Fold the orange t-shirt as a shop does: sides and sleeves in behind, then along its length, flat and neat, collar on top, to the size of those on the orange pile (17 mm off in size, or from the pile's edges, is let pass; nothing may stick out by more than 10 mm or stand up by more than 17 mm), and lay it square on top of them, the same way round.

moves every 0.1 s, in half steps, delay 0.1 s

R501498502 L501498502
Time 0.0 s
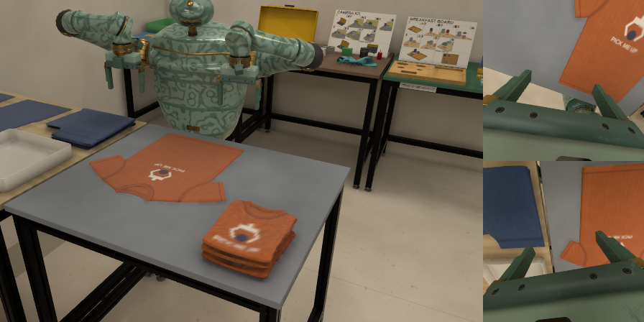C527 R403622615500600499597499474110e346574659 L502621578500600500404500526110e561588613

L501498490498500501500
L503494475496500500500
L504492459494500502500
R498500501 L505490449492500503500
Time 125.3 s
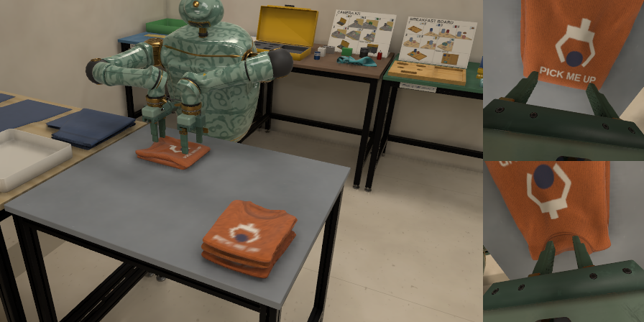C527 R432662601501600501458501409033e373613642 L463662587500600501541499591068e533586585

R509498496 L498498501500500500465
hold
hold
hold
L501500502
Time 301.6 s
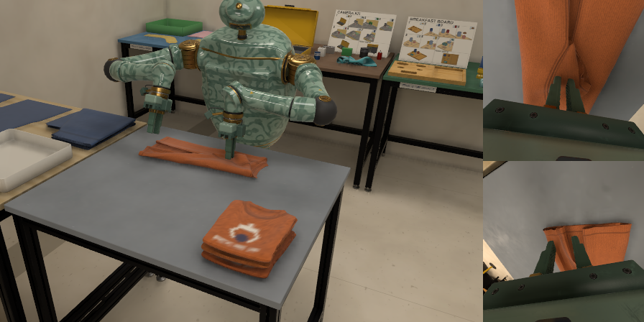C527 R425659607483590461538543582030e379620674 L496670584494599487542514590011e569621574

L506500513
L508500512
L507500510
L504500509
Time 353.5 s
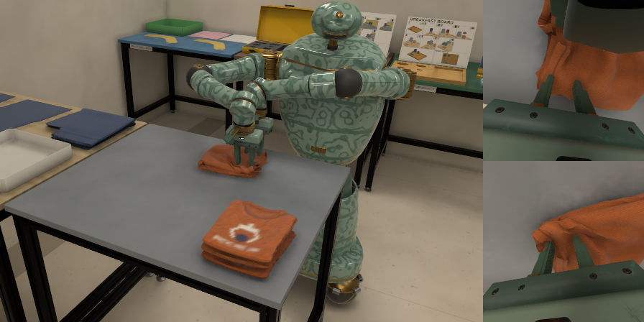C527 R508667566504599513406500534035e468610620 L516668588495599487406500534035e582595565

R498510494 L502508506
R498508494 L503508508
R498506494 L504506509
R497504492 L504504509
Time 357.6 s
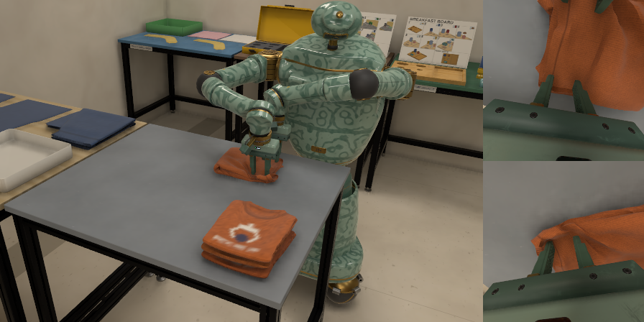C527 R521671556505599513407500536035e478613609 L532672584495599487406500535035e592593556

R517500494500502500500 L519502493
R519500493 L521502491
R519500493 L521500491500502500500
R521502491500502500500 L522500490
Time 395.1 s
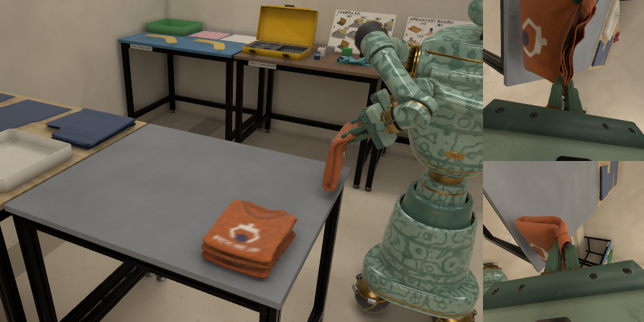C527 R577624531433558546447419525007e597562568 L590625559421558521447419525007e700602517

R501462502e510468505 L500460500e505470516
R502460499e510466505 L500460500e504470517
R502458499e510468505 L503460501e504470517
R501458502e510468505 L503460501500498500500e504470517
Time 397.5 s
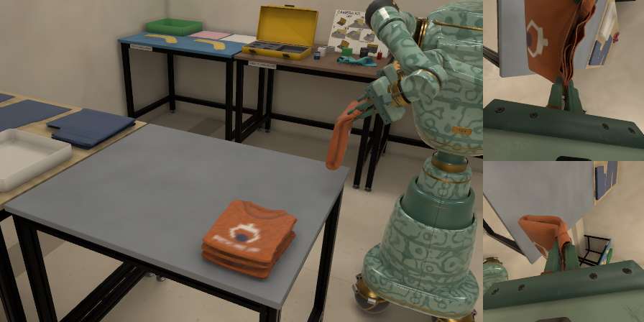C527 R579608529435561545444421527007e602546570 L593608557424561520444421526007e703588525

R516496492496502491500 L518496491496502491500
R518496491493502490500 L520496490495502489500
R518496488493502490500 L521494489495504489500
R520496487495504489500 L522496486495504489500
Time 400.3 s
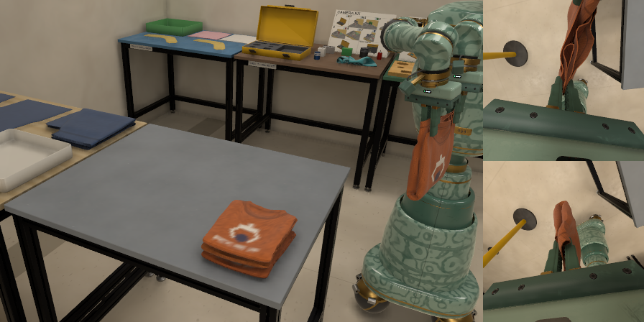C527 R618603489519598500434512574007e613559561 L641603510498598481434513574007e714557515

R521496470481512486500 L529498460483512485500
R523498469481510486500 L530498462484510486500
R523498469482510488500 L528498463482510488500
R523498469484510486500 L530498462482510488500
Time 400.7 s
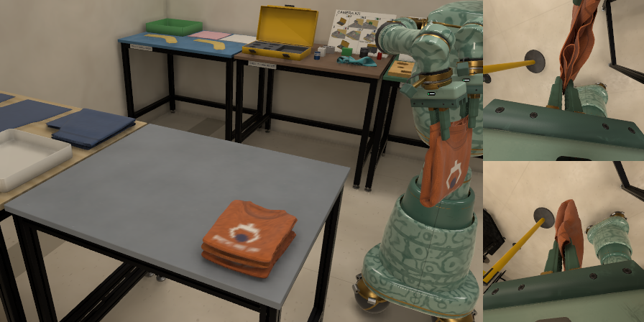C527 R622603482528595485443529577007e610560562 L647603501506595469443529577007e716556514

R521498470484508486500 L528498463485508488500
R522498471484508489500 L527498464484508489500
R522496471485508491500 L525498465485506491500
R522498471485508491500 L526498467485506491500
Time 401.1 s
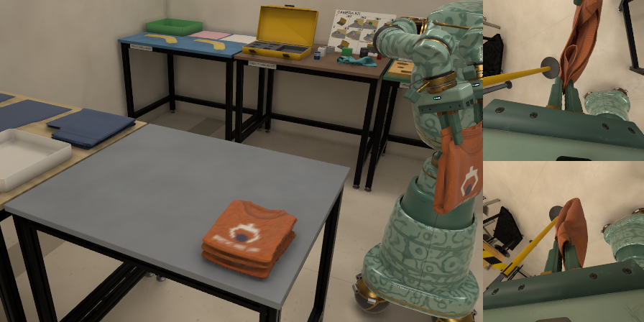C527 R627603475534590473451542576007e609563562 L653603492511590457451543576007e719555512

R522500471485508491500 L526498467486506490500
R520498475485508491500 L524500468487506491500e515514490
R520496475487506491500 L522500471487506491500e518512491
R518498476488506493500 L522500471488506493500
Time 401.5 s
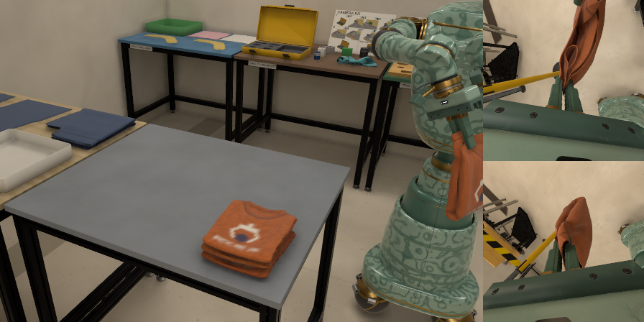C527 R631603469538584461458553574007e608565562 L658603484515584448458553573007e723557510

R519498478488506493500 L520498473488506493500
R516498480488504493500 L520498475488504493500
R516498480490504495500 L516498477490504495500
R514498481490504495500 L516498480491504497500
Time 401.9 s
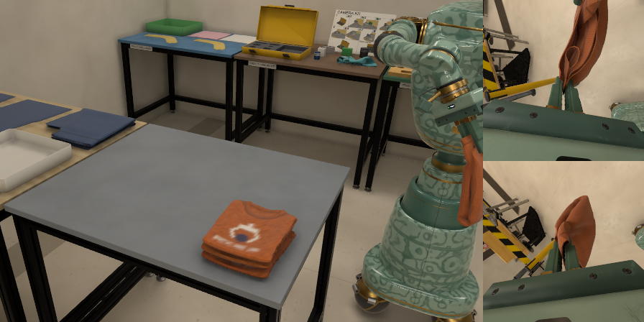C527 R635603464541579454463561570007e609567562 L663603478517578440463561570007e726558509

R514498484490504495500 L516498480491502497500
R512498485492504495500 L514500481492502495500
R509498487493504497500 L512500485493502497500
R507498493 L507498493496502498500
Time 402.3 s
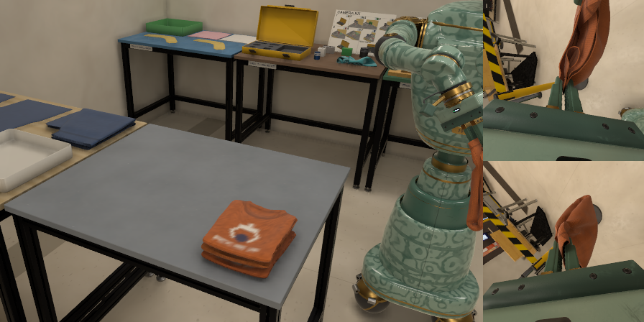C527 R638603460541574447467566567007e610569561 L666603473517574435467567567006e729559507

hold
hold
hold
hold
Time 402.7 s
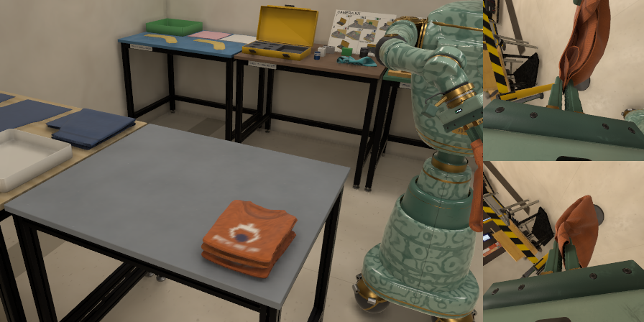C527 R638603460541574447467567567007e611569561 L666603473517573434468567567006e729559507

hold
hold
hold
hold
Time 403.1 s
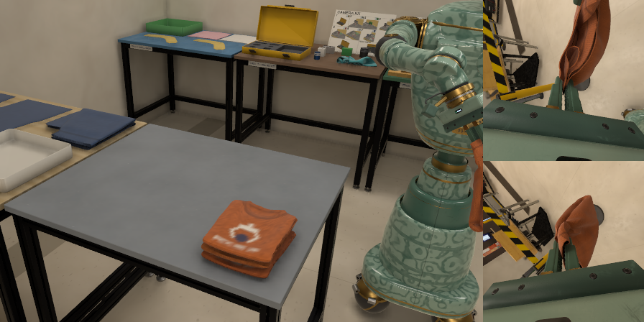C527 R638603460541574447467567567007e611569561 L666603473517573434468567567006e729559507

hold
B502501498
B504502496
B506503494
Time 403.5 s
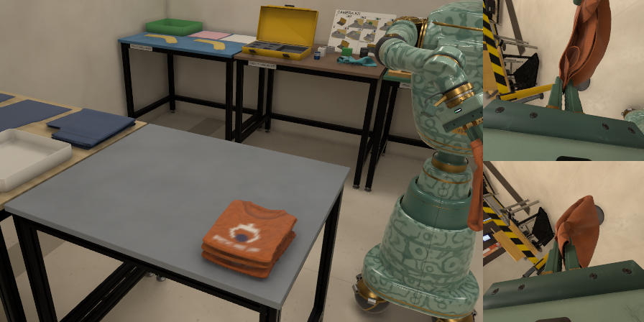C527 R638603460541574446468567567007e610569561 L666602473517573434468567567006e729559507

R500500500 B507504492
B509505490
B511505488
B513506486
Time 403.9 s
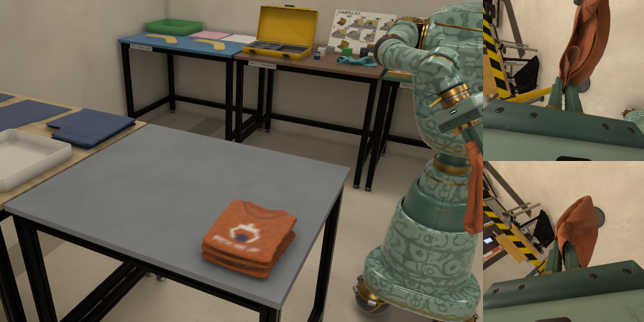C527 R634603457539574445469567568007e609569559 L662603470515573434470567567006e727559503

L500500500 B515507484
B516508482
B517509481
B518509480
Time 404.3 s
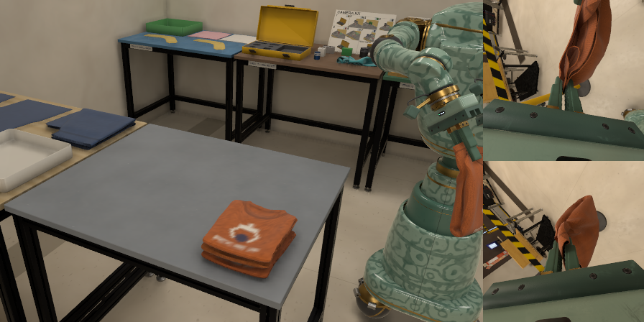C527 R625603454537574443473567569007e606569557 L654603465512573433473567569006e721559495

B519509478
B520509478
B521510477
B522511476
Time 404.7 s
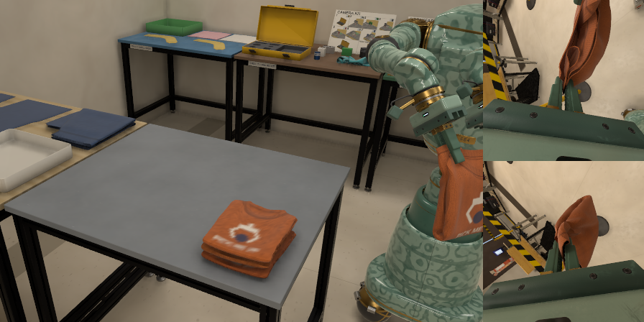C527 R613603450532574441478567571007e601569554 L643603459507573432478567571006e710559482

B523511476
B523510475
B522510475
B522511476
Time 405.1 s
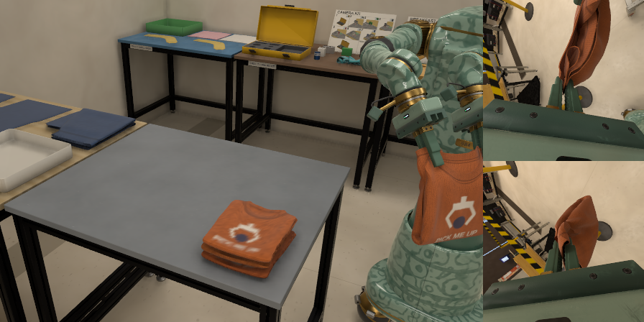C527 R602603446528574439483567573007e598569552 L632603453502573432483567572006e702559474

B522511476
B522510476
B522510477
B520510478
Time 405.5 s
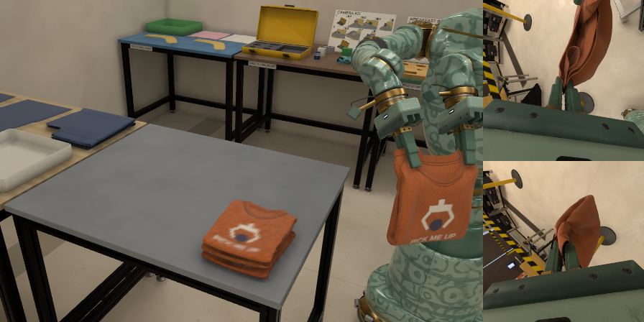C527 R589603444524574437488567574007e593569549 L620603448497573432489567573006e691559464

B519509479
B518509480
B517508481
B516507482
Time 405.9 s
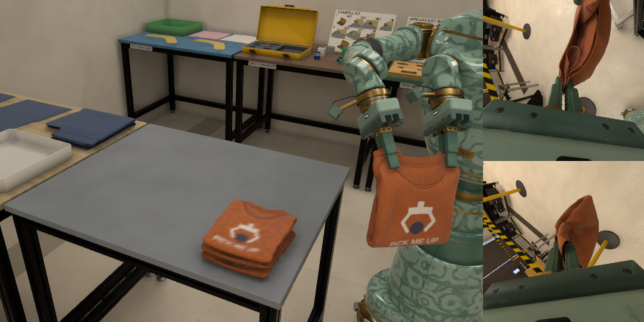C527 R578603443520574435493567574007e589569547 L609603445493573432493567574006e681559455

B515507484
B513506486
B511506488
B509505490
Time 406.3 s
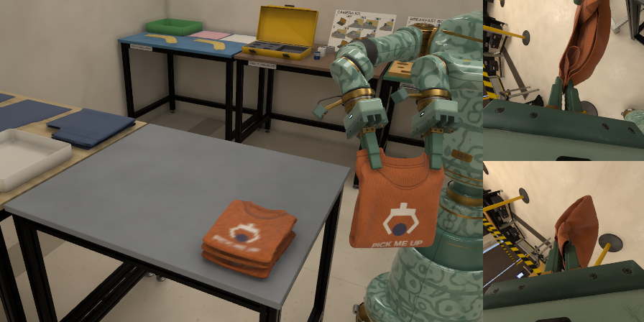C527 R569603442516574434497567574007e585569546 L600603443490573433497567574006e672559449

B507503492
B505502494
B504502496
hold
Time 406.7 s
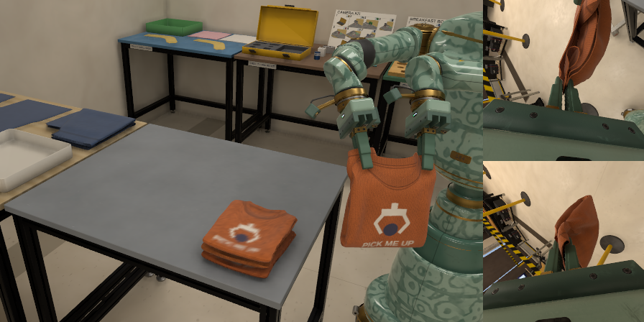C527 R566603442515574434499567574007e583569546 L597603443488573433499567574006e669559447

B501501499
B502501497
B504502495
B506503493
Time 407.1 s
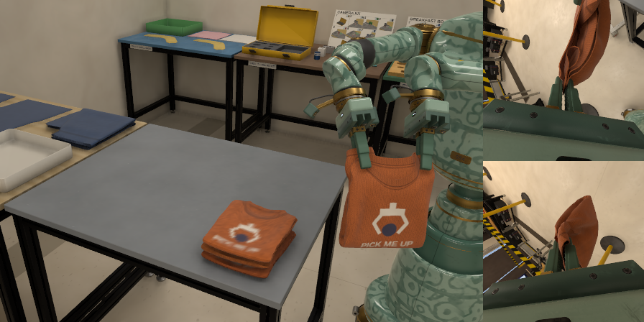C527 R564603442514574434499567574007e583569545 L595603442487573433499567574006e667559446

B508504491
B510505489
B512506487
B513507484
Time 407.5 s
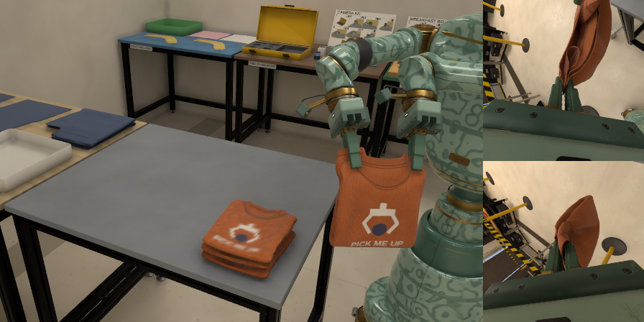C527 R560603442512574434501567574007e581569545 L591603441486573434501567574006e663559444

B515507483
B517508482
B518509480
B519509478
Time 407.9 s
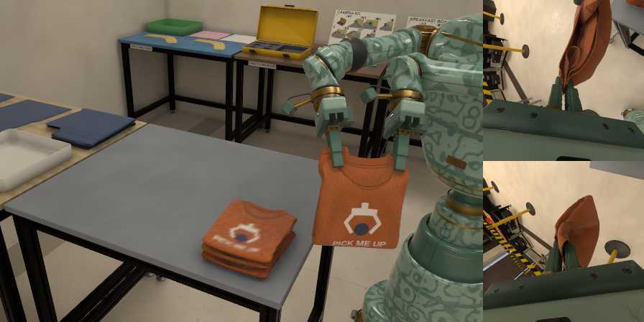C527 R550603443509574433505567574007e577569544 L581603440482573434505567574006e654559439

B520510477
B520510476
B521510476
B522511475
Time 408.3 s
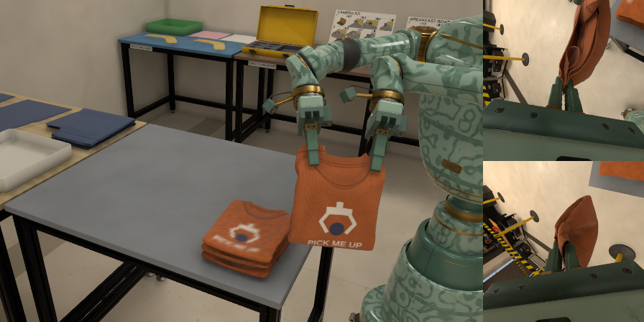C527 R538603444504574433511567574007e573569544 L569603440477573436511567573006e642559433

B522511475
B523511475
B523511474
B522510475
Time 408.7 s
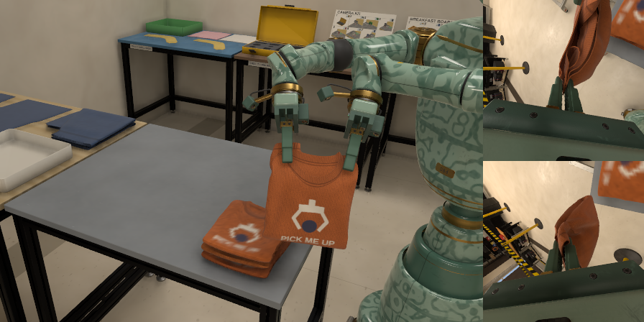C527 R525603447499574432516567573007e567569543 L555603440472573438516567572006e628559428

B521510476
B521510476
B521510477
B520510478
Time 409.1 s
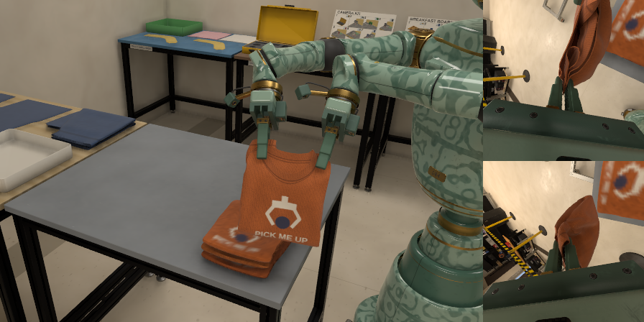C527 R513603451494574433522567571007e562569544 L542603441468573440522567571006e613559424

B518509479
B517508480
B516508482
B515508483
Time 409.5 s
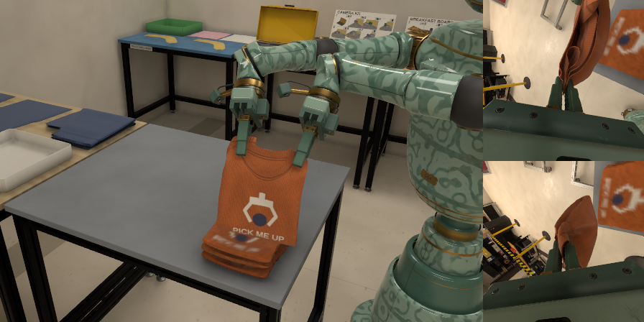C527 R502603454489574433526567570007e558569544 L531603443464573442526567569006e601559421

B513506485
B511505487
B509505489
B508504491
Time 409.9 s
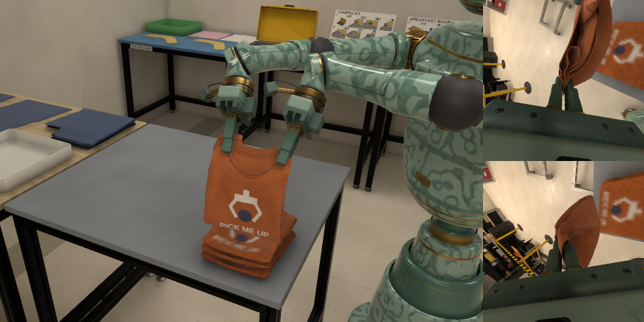C527 R495603457486574434529567568007e554569544 L524603445462573444529567568006e592559419

B506503494
B504502496
hold
hold
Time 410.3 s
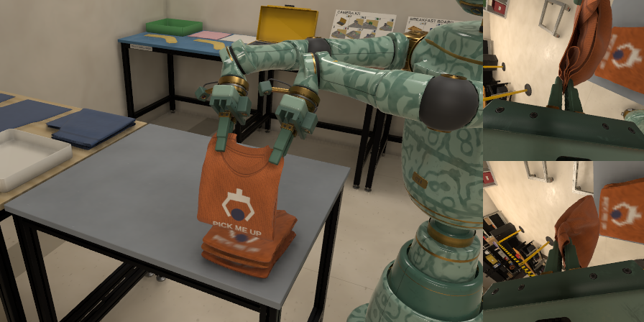C527 R493603458485574434531567568007e553569545 L521603446461573445530567567006e587559419

hold
hold
hold
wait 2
R497500495 L500502500
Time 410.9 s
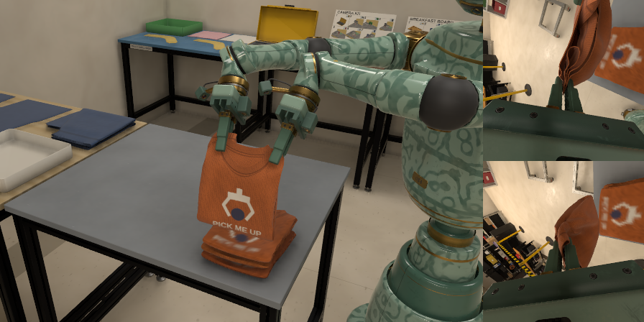C527 R493603458485574434531567568007e553569545 L521603446461573445530567567006e588559419

R492504491498498501500 L497506499
R493508493 L496508498501500502500
R494508494 L495506496
R492508495 L495506496498500501500
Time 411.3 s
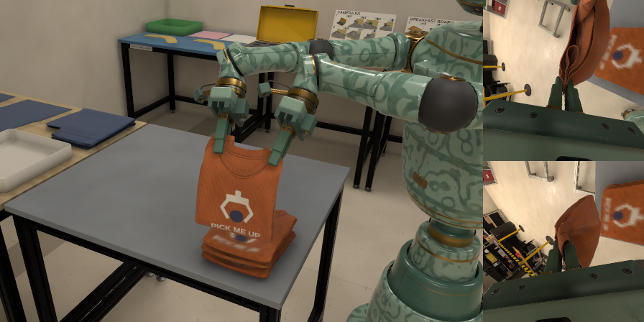C527 R492604457486573433529567568007e554570541 L520604445460573445530567568006e587560419

R494508494 L495508496
R495510496498502501500 L495510496
R497510495 L497512495
R496510498498500501500 L498512497498500501500
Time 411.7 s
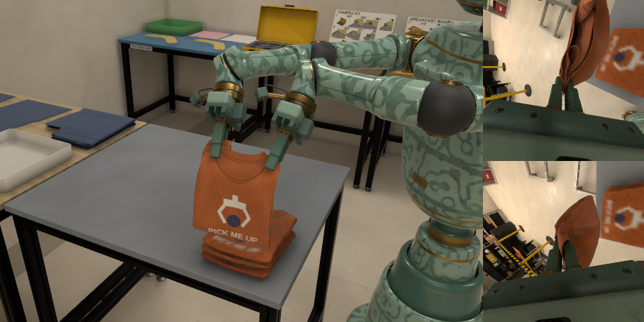C527 R490607456485573433530568567007e555571537 L519607444460573444530568567006e587563419

R499512498 L501512497
R499514498497500499500 L502514499498502501500
R502516499 L500516500
R502516499498502501500 L500516500498500501500
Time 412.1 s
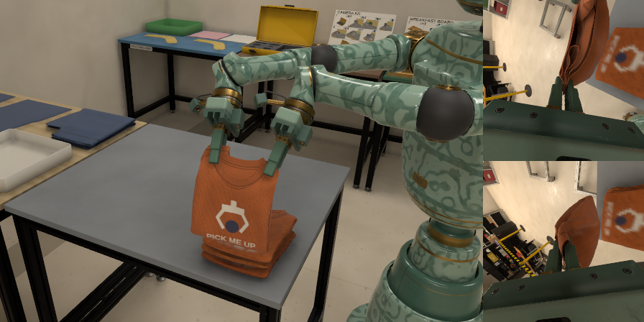C527 R489609455486572432529569567007e556573536 L518609444459572444529569567006e587564419

R500514500 L500516500
R502514503498500501500 L502514503497500499500
R503514505497500499500 L505514504497500499500
R504514509497500499500 L505514508498500501500
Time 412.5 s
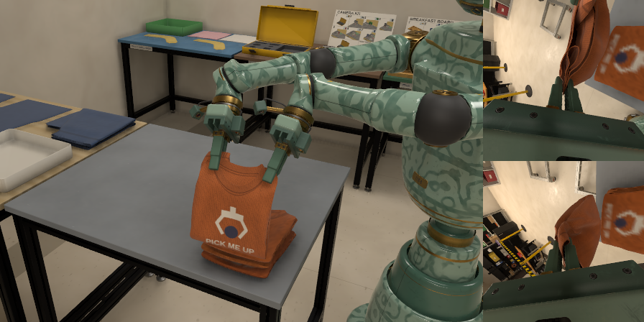C527 R490614455485571431529570566007e555576538 L518614444459571442529570565006e587567420

R505512511497500502500 L506514513498500501500
R506514513 L507514515497500502500
R507512515497500499500 L507512515
R508510516496500500500 L507512515498500501500
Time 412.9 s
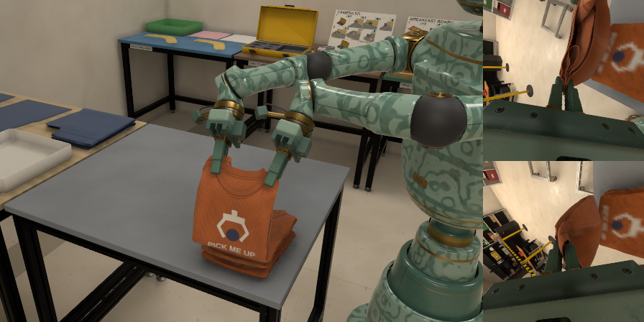C527 R490617458484570430528571565007e554579543 L519617446459570441528571565006e586568421

R509512518 L508510516496500500500
R509512518496500500500 L509510518
R508508516496500500500 L509510518497500502500
R510508515497500502500 L510510515497500502500
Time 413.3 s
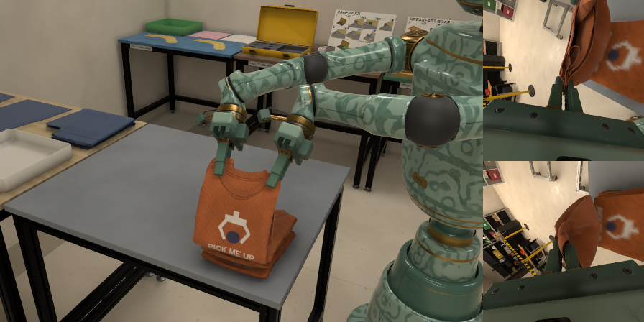C527 R492619461484568429528573563007e553582551 L521619450458568440528573563006e585569424

R510506515497500502500e496504531 L507506515497500502500
R505504511 L505502511
hold
L502500499
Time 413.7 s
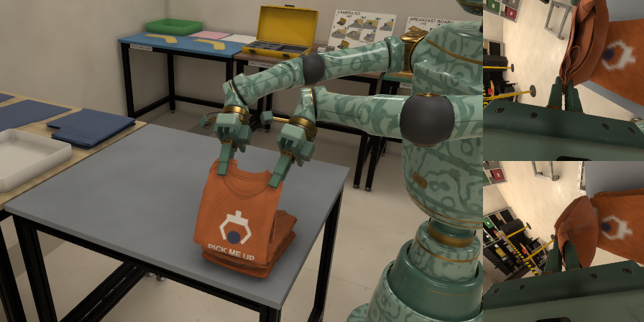C527 R493621464483566427527574561007e552583557 L522621453457566438527574561006e584570427

hold
hold
hold
hold
R505502504498500501500 L504502502497500499500
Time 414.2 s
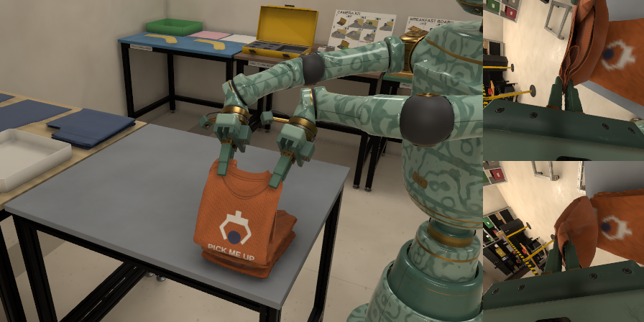C527 R493621464483566427527574561007e552583557 L522621452457566438527574561006e584570427

R507506510496500500500 L505506508
R507510515496500500500 L507510515496500500500
R507512515497500502500 L508512516
R510512515494500502500 L508512516497500502500
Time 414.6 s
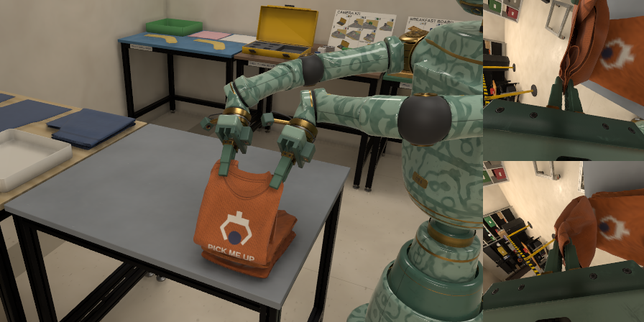C527 R494623466483565426527575560007e552585560 L523623454457565437527576560006e584570429

R509512518494500502500 L509514518495500503500
R509514518494500502500 L510516520494500502500
R509516521494500502500 L510516520494500502500
R510520520494500502500 L510518520495502503500
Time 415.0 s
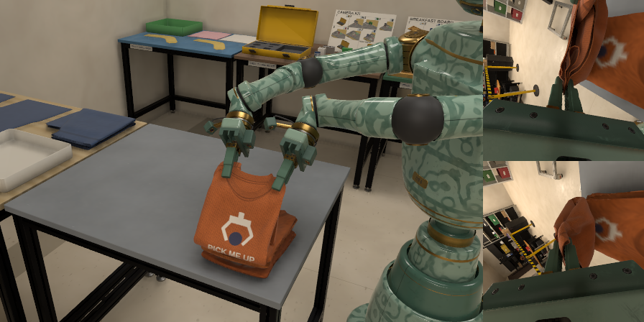C527 R496626470482561423525579557007e554590568 L525627458456562434526578557006e583573434

R511520521495500503500 L510520522495500503500
R511522521493500504500 L510522522492500503500
R510522522492500503500 L512522523492500503500
R511524524492500503500 L512524523492500503500
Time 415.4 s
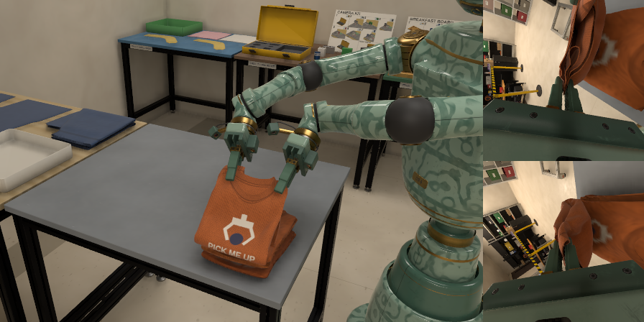C527 R498631474480558421523581554007e555593573 L527631462455558432524581553006e583575439

R512526523492500503500 L511526521492500503500
R511526521491500504500 L511528521493500504500
R510526522491500504500e516524525 L510526522493500504500
R510526520492500503500 L511526521492500503500
